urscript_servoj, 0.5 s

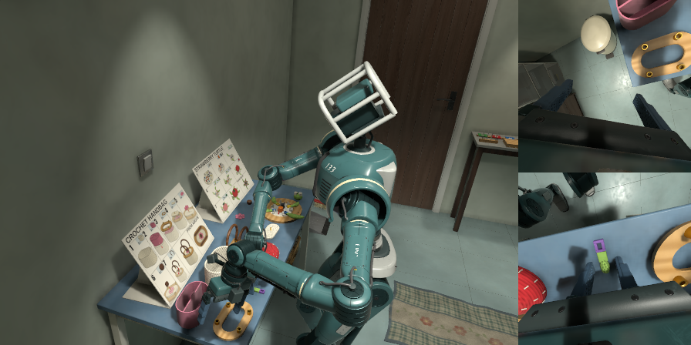R joints 69 -10 -108 71 -106 71 -80, 362 124 17, 0 0 -100, 22 97 0, 38. L joints 31 79 -37 115 -116 80 -15, 426 417 189, 28 13 -95, -70 -65 -30, 110. Torso joints 420. Base. Camera 256 1146 1003, 8 -89 -45, -100 -10 2
servoj([1.2032, -0.1810, -1.8904, 1.2370, -1.8506, 1.2329, -1.3907]) # right
rq_move(167) # right
servoj([0.5480, 1.3729, -0.6406, 2.0119, -2.0244, 1.3966, -0.2633]) # left
rq_move(0) # left
set_torso([0.420])
set_base([0.000, 0.000, 0.0000])

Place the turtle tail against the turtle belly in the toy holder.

servoj([1.1975, -0.1819, -1.8947, 1.2309, -1.8538, 1.2265, -1.3921]) # right
rq_move(255) # right
